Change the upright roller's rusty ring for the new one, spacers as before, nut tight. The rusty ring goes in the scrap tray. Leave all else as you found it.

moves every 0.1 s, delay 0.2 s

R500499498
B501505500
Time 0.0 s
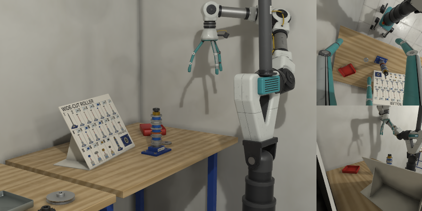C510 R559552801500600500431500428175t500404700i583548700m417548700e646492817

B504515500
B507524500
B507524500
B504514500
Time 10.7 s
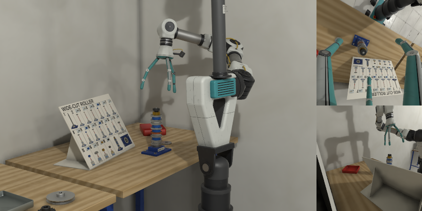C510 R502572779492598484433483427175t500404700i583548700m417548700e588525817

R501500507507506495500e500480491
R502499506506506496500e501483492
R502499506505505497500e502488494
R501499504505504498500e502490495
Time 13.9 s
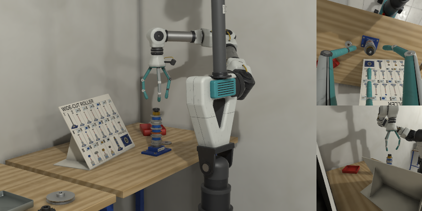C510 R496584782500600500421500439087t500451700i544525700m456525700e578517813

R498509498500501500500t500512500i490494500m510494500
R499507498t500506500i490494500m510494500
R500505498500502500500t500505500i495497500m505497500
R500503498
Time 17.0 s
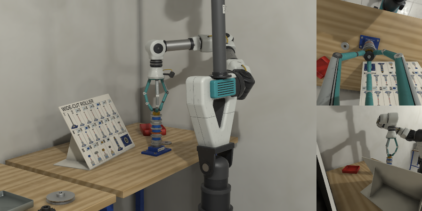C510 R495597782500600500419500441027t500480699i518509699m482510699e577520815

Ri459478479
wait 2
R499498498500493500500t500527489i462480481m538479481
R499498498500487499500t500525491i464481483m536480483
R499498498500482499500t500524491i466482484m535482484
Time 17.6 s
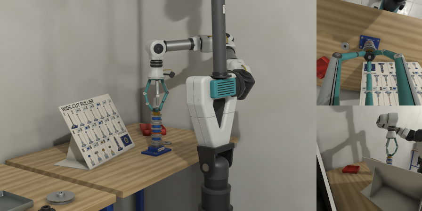C510 R495597782500600500419500441026t500481698i517509699m482510699e578521815

R499498498500480500500t500523492i467481485m535484485
R499498498500479500500i469480486m536486485
R499498499500479500500t500522492i472479486m537488485
R499498499501479500500i474478486m538490485
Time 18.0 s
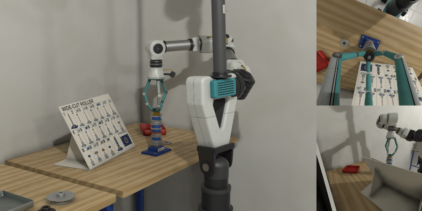C510 R495597782500600500432500426026t500481698i514512699m480507699e577522816

R498498499501478500500i476476487m539492485
R498498498500478500500i477474487m539494485
R498498498500478500500t500521493i478473487m540496485
R498498498500478500500i479472487m540497485e503504502
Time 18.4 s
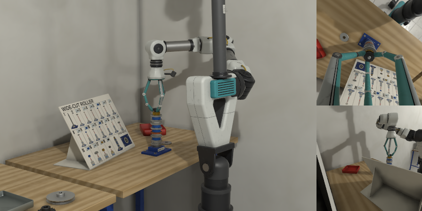C510 R496597782500600500451500413027t500481698i512514699m479505699e577524816

R499498498500478500500
R499499498500478500500
R502499497500479500500i468482486m531487487
R503498496500485500500i463490486m525483488
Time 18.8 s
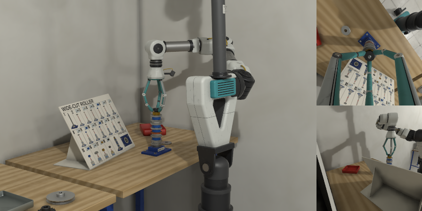C510 R494597783500600500474500404027t500481698i522505699m487513698e576525816

Ri462494487m522481489
hold
Ri462493486m525482488
hold
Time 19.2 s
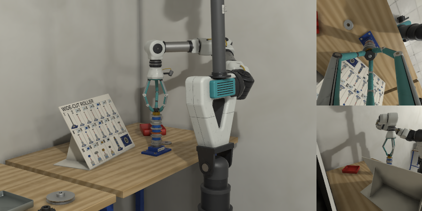C510 R494597782500600500489500401026t500481698i521505699m487512699e576525817

Ri464489486m530484487
R501498497500488500500t500518494i468491488m527487488
R501498497500467500500t500515495i471492490m525488490
R501498497500447500500t500514496i473493491m524490491e500509503
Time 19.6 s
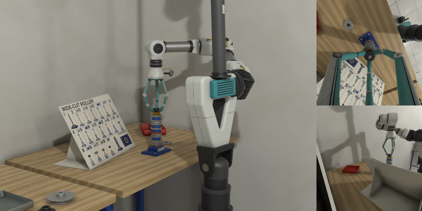C510 R495597782500600500490500400026t500481698i519508699m483510699e577526817

R500499497500435500500t500513497i476492492m524492492
R500498497501431500500t500512497i477492492m524493492
R500499497500429500500t500511497i478492492m523494492
R500499497500429500500e500510503
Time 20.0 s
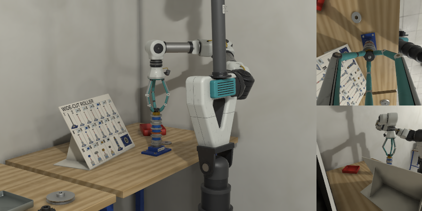C510 R495596782500600500546500411027t500481698i517510699m482509699e576529818

R500499497500429500500i479492493m523494493
R501498497501429500500
R501499497501429500500t500510497i479493493m522494493
R501499498500429500500
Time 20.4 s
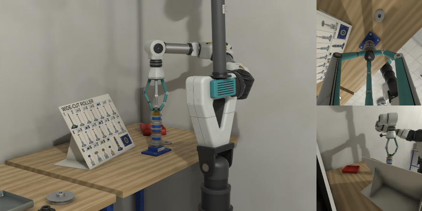C510 R495596782500600500596500472027t500481698i518510699m482510699e575532819

R501499498500429499500e500510503
R501499498500429499500t500509498
R501498498500430500500
R501499499500430500500
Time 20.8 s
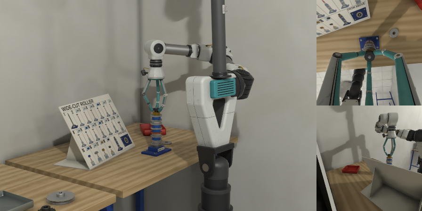C510 R495596782500600500586500551027t500481698i518510700m482510699e574535820

R501499499500430500500
R500499499500430500500e501508502
R500499499500430500500
R500499499500429500500
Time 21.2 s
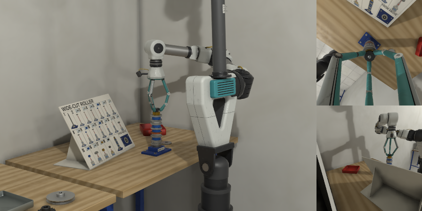C510 R495596782500600500523500597027t500481699i518510699m482510699e573539821

R500499499500429500500
R500499499500429500500
R499499499500430500500t500508498i479494493m522495493e500508502
R499499499500430500500
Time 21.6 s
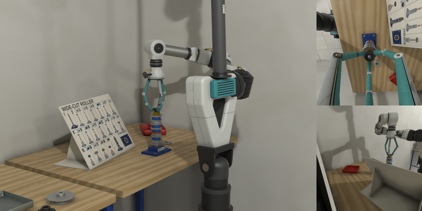C510 R495596782500600500445500583027t500481699i518510699m482510699e572542821

R499499498500430500500
R499499498500442500500
R499499498500463500500
hold
